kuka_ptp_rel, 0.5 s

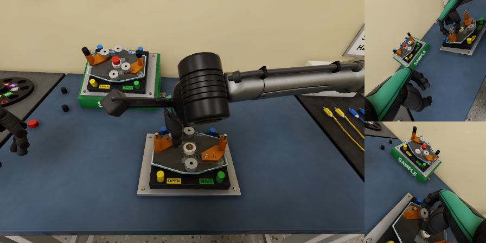R joints 111 49 -93 136 58 -91 93, 441 -95 75, 3 -1 -100, 99 -11 3, 30, tips 15 24 124, 24 69 125, 6 69 125, -10 40 66, -21 39 59. L joints 41 67 -11 133 82 -82 10, 428 205 109, 0 0 -100, -77 64 0, 21, tips 15 -28 125, 24 -65 126, 6 -64 126, -10 -40 66, -22 -39 60. Torso joints 179. Base. Head -16 32. Camera 177 -24 377, 69 -23 -69, -26 -96 6

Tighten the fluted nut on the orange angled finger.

R: PTP_REL {A1 -3.81, A2 14.16, A3 2.10, A4 -5.98, A5 24.10, A6 32.87, A7 -69.87}
R: GRIP(30.4)
L: PTP_REL {A1 -0.69, A2 0.10, A3 0.03, A4 -0.14, A5 -0.20, A6 0.45, A7 -0.28}
L: GRIP(21.4)
SET_torso({t1 2.0})
